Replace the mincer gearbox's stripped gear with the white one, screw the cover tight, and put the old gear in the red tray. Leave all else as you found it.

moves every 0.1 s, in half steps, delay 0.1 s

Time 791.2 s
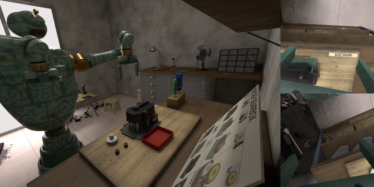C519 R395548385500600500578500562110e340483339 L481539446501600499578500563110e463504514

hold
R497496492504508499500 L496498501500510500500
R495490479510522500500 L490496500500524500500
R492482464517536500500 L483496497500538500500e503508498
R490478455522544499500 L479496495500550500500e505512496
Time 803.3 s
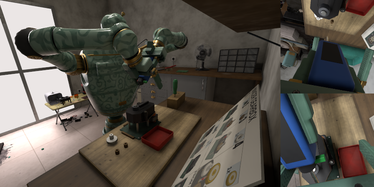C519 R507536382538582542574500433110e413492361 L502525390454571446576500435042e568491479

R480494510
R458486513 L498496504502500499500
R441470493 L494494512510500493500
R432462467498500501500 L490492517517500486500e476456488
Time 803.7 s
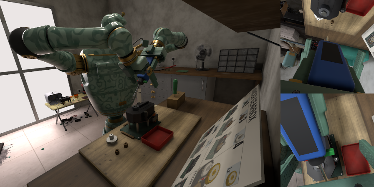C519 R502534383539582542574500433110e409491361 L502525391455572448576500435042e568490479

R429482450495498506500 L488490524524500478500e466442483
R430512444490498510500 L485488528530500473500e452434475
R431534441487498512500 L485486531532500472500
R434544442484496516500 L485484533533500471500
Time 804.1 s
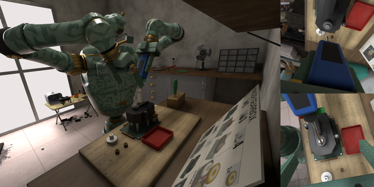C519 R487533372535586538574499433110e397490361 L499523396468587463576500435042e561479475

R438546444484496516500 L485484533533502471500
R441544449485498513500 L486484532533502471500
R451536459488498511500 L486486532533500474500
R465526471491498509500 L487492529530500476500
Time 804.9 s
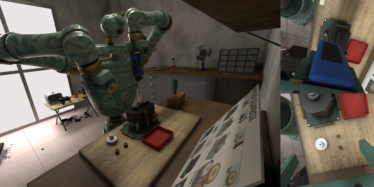C519 R470545357523594526576500435110e387495361 L494524407499600500576500434042e538463465

hold
hold
L498498501
L491510501
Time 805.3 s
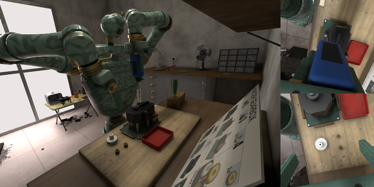C519 R470545357523594526576500435110e387495361 L494525407500600500576500435042e538463464

L486522501
L488526501
L496524501
L501518502
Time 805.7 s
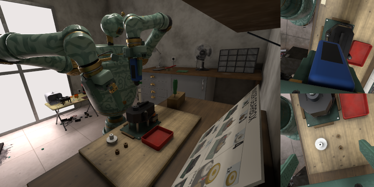C519 R470545357523594526576500435110e387495361 L492530407500600500576500434042e538465462

L500510503
L498506501
L498504501
L500502500
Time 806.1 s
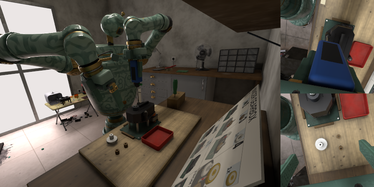C519 R470545357523594526576500435110e387495361 L492531407500600500576500435042e538466462

R500498500
hold
hold
hold
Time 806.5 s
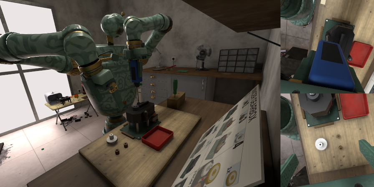C519 R470545357523594526576500435110e387495361 L492531407500600500576500435042e538466462

hold
L500506503
L500510503
L500512503
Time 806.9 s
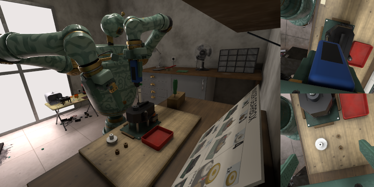C519 R470545357523594526576500435110e387495361 L492531407500600500576500435042e538466462

L501514502
hold
L501512502
hold
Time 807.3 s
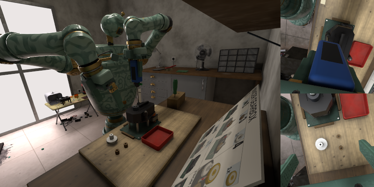C519 R470545357523594526576500435110e387495361 L492531407500600500576500435042e539466462

hold
hold
hold
hold
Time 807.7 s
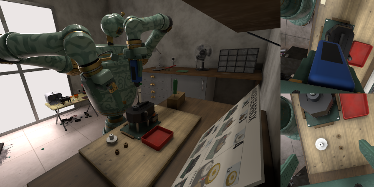C519 R470545357523594526576500435110e387495361 L492531407500600499576500435042e539466462

hold
L501512502
hold
hold
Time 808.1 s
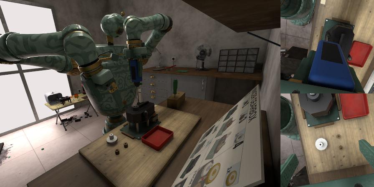C519 R470545357523594526576500435110e387495361 L492531407500600500576500435042e539466462

hold
hold
hold
hold
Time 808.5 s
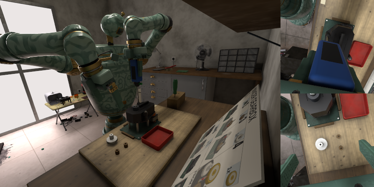C519 R470545357523594526576500435110e387495361 L492530407500600499576500435042e539466462

L500514500
hold
L501514502
L501514502
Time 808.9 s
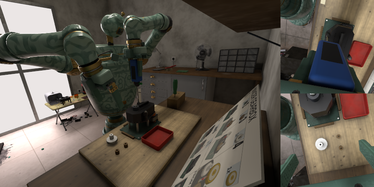C519 R470545357523594526576500435110e387495361 L492530407500600500576500435042e538466462

L501512502
hold
L501514502
hold
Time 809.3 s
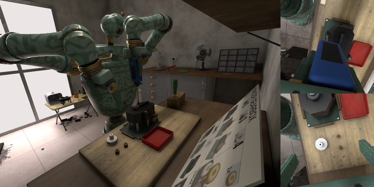C519 R470545357523594526576500435110e387495361 L492530407500600500576500435042e539466462

hold
hold
hold
hold
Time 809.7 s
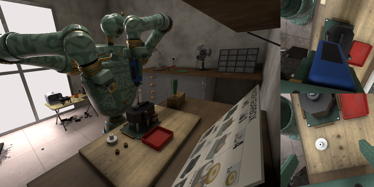C519 R470545357523594526576500435110e387495361 L492530407500600499576500435042e539466462

hold
L501488502
L502464496
L507446473
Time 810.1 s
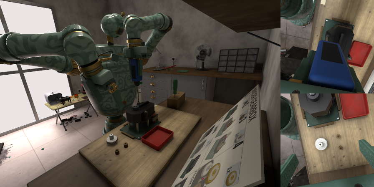C519 R470545357522594526576500435110e387495361 L493529407500600500576500435042e539465462

L513450449e483512473
L519470427e485538452
L527492414499498498500e481552442
L527500411e476562439
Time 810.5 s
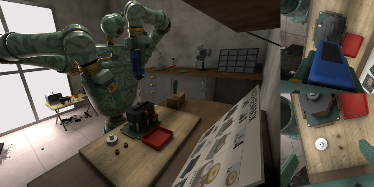C519 R470545357523594526576500435110e387494361 L496520394500600501576501435042e535468457

L523504422e472564441
L514516448
L509528474
L503520490
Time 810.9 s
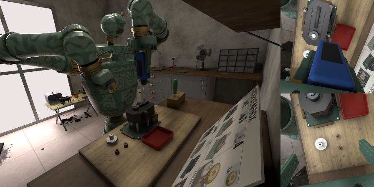C519 R470545357523594526576500435110e387495361 L500523380500600501576500435042e529480445

hold
hold
hold
hold
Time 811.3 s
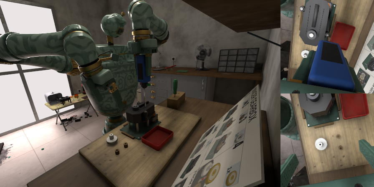C519 R470545357523594526576500435110e387495361 L500525379500600500576500435042e529482444

hold
hold
L502498503
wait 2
L498496501
